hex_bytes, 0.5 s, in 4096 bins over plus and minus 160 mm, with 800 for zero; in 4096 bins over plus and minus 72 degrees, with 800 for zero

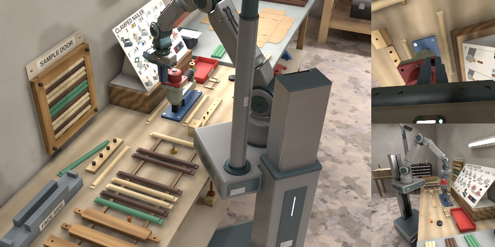R -98 988 1651, 0 100 0, -82 0 57, 7. Base. Camera 1179, 0 59 81, 100 1 0

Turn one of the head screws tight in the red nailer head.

7E38318018007FFE8EFFF800800800
